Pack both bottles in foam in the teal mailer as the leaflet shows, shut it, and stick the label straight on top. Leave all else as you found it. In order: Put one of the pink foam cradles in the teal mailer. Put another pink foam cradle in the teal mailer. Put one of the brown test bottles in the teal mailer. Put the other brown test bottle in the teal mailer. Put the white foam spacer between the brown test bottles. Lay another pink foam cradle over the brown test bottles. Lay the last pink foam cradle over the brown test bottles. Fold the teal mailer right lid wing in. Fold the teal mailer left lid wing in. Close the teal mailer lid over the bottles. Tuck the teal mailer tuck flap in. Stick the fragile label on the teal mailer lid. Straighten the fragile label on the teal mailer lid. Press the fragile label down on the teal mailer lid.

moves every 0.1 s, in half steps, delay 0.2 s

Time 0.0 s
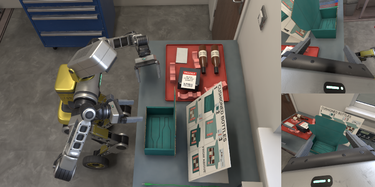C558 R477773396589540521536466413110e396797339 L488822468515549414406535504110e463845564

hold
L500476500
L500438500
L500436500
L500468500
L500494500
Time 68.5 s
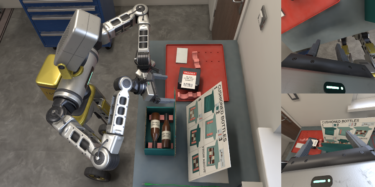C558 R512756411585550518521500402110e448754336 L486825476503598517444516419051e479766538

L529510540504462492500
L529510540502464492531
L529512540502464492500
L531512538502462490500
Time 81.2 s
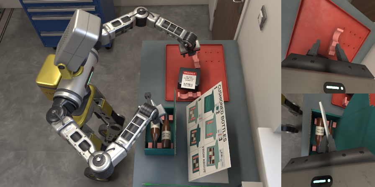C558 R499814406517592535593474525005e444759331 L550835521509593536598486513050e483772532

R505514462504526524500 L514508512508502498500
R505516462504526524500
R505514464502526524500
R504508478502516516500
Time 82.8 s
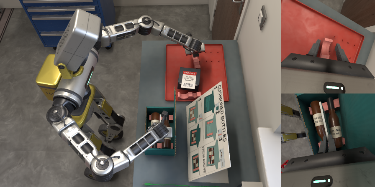C558 R500834393501593536600502495005e444769331 L558847533512587548598483507050e485778525

R500520500 L502512508
R500520500 L502506504500500498469
R500512500 L502504502
R500504500500500500510 L500504502
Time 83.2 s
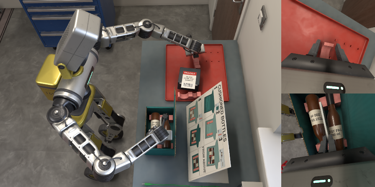C558 R500841393501593536600501495005e444771332 L559852535512587548598483507050e485780524

R500500500500500500509
hold
hold
hold
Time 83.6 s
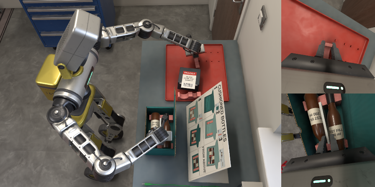C558 R500842393501593536600501495014e444772332 L559852535513587548598482507021e485781524

hold
hold
hold
Le496516502
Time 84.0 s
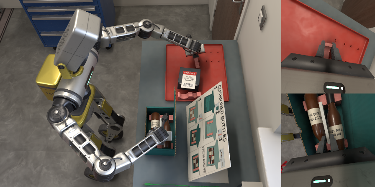C558 R500842393501593536600501495014e444772332 L559852535513587548598482507021e485781524

Re502492500 Le494526502
Le492526502
Le494524500
Le494524498
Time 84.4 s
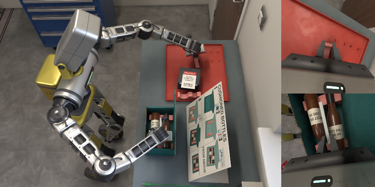C558 R501842393501593536600501495014e445771332 L559852535513587548598482507021e484785524

Le494526496
Le494526494
Le494524494
Le496524492
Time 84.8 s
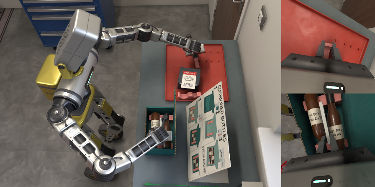C558 R500842393501593536600501495014e445771332 L559852535513587548598482507021e483790524

Le494524490
hold
hold
hold
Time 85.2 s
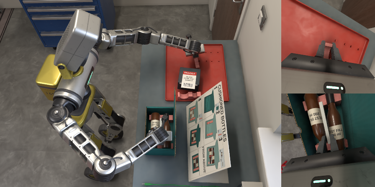C558 R500842393501593536600501495014e445770332 L559852535513587548598482507021e482794522

R500468502500502500500 L500470500
R500438506502506500500 L500440500
R496434516506516504500 L500422500500500500500
R490450526508528508500 L498426496498502500500
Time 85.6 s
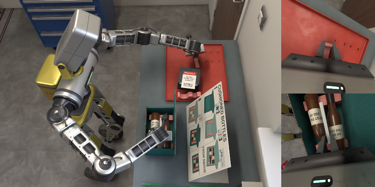C558 R501837394501593536600501493014e444768331 L559848535513587548598482507021e481792524

R490464530510534510500 L492438480488506494500
R488476532510536510500 L479452464478510488500
R489480534512536510500 L469472452474514484500e459500565
R489482534512536510500 L467488446470514482500
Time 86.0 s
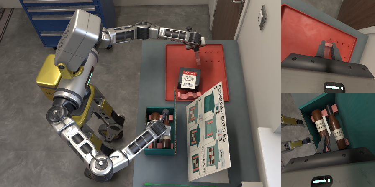C558 R499827399504591541596508474014e443765330 L557834532517589542598479505021e478789532

R488482532512536510500 L467496444468516482500
R488482532512536510500 L469496442468516482500
R488482532512534510500e498482500 L467496442468516484500
R488482532512534512500e498484498 L467494442468516484500
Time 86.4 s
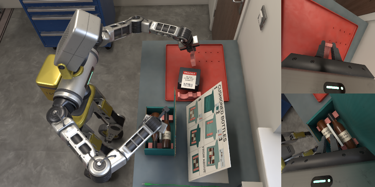C558 R496823407510587548583519447014e441763329 L550830520534592517594465499021e468790545

R489482534514534512500e500490500 L467492444468516482500e451500539
R490482532514534512500 L465492443468516482500
R488484532514534514500 L463496443468516482500
R490480532514534514525 L467488444468516482500
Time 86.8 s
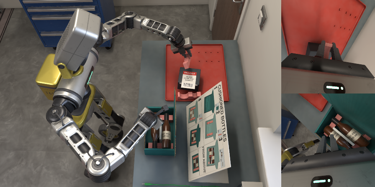C558 R493819414516583553565531431014e441761329 L542829507546588491589454498021e458790553

R488482532514534514500 L465490445468516482500
R488480532516532514523 L465490445468516482500
R489482534518532514500 L465488445470516482500
R488480532518532514500 L465486447470516482500
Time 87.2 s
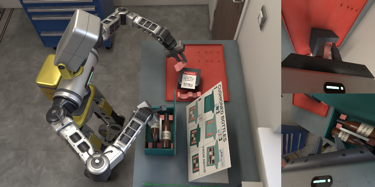C558 R491816420521580557546543422051e442758329 L536827497554578469582443499021e449785560

R488482532516532516500 L463488447468516482500
R490482532516530516500 L463488447468514480500
R491482534518530516500 L463486447470514480500
R488480532520530516500 L463486447470516480500
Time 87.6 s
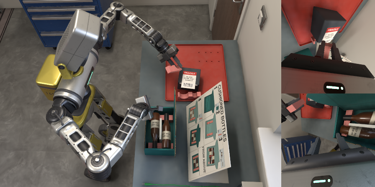C558 R489811428527574561519558421052e443756331 L527824484559558444573432506021e443780563

R488480532520530518500 L461486447468516480500
R488480532520530518500 L459486447468516482500
R488482532520528518500 L461484447470516482500
R488482532520528518500 L463482449470514480500
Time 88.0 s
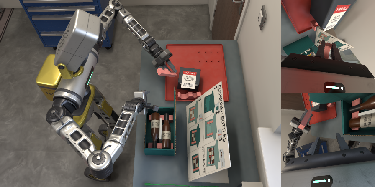C558 R487807435532569565494570429052e445756332 L519821473558535427564425515021e441780564

R490480532522528518500 L459484449468516480500
R488480532522528518500e512520508 L457486449468516480500
R488482530522526518500e512522510 L457484451470516480500
R488482532522526518500 L459486455472514482500
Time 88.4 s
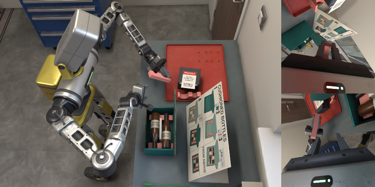C558 R484803441537563568474577442052e447760334 L512818463554512416556421524021e443785562

R490482532522528520500 L476490470482510490500
R490482528520526518500
R494488518514516510500
hold
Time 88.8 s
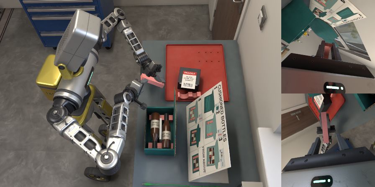C558 R482799448543557570452580464052e451767338 L505816455547493412551420533021e444791560

L500500500
hold
R502502504
R512516520
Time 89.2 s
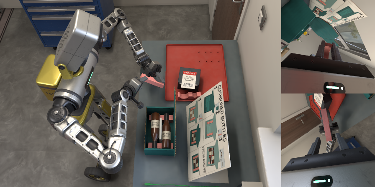C558 R482798449544556571450580468052e451769339 L505816455547493412551420533021e444791560

R523530534500500502500e525516536
R525532538
R520524532
R510514518
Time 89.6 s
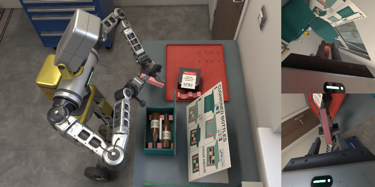C558 R485803455543556571449580468052e455772344 L506816455547493412551420533021e444791560

R504506506500500500467
R502502502
R502502502
hold
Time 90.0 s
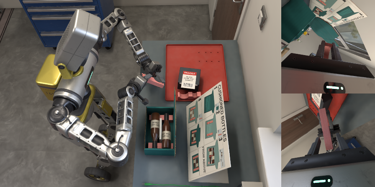C558 R487805458543556571449580468052e457774347 L505816455547493412551420533021e444791560

hold
hold
hold
hold
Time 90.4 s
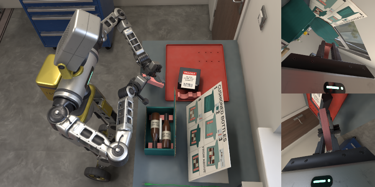C558 R487805458543556571449580468020e457774347 L505816455547493412551420533020e444791560

hold
hold
L500500500500500500528
hold
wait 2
